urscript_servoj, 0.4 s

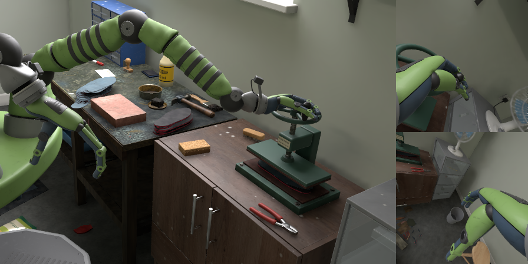R joints -29 -21 -30 127 -42 38 17, 448 -370 359, 0 0 -100, 100 0 0, 118, tips 15 -28 141, 23 110 144, 6 110 144. L joints -16 59 -17 68 -139 35 -135, 986 175 316, 91 -37 -17, -38 -93 0, 10, tips 15 -29 146, 23 -54 144, 6 -53 144. Torso joints 367. Camera 824 -1127 849, -13 89 -44, 98 17 7
servoj([-0.5048, -0.3588, -0.5153, 2.2189, -0.7305, 0.6618, 0.2938]) # right
rq_move(0) # right
set_thumb([0.015, -0.028, 0.141]) # right
set_index([0.023, 0.110, 0.144]) # right
set_middle([0.006, 0.110, 0.144]) # right
servoj([-0.2715, 1.0227, -0.2908, 1.1935, -2.4188, 0.6083, -2.3564]) # left
rq_move(234) # left
set_thumb([0.015, -0.029, 0.146]) # left
set_index([0.023, -0.054, 0.144]) # left
set_middle([0.006, -0.053, 0.144]) # left
set_torso([0.367])

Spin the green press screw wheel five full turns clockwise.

servoj([-0.2812, 0.8248, -0.2895, 1.5827, -2.6087, 0.7659, -2.1748]) # left
rq_move(236) # left
set_thumb([0.015, -0.028, 0.146]) # left
set_index([0.023, -0.053, 0.144]) # left
set_middle([0.006, -0.053, 0.143]) # left
